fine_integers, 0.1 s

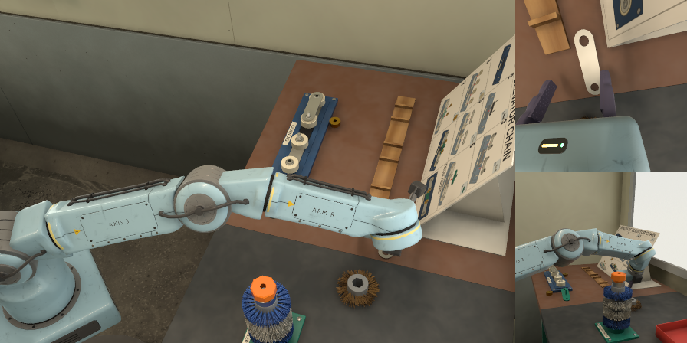R 740 -324 40, 38 31 -87, 64 -77 1, 72. Base. Camera 245 -832 1056, 26 61 -75, 87 -49 -10
73976,-32355,3967,-27165,-9915,-7063,7200,0,0,0

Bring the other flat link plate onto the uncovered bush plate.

74184,-32118,3267,-27172,-9899,-7078,3900,2,5,0
